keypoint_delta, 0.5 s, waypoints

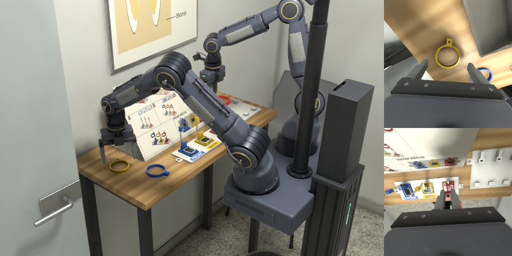R 80 849 1747, 0 100 0, 63 0 77, 13. L -265 957 1458, 0 100 0, 95 0 30, 100. Base. Camera 1868, 0 50 87, 100 0 0

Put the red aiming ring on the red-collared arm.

R499507500509501510493501489 L500500500 B500500500
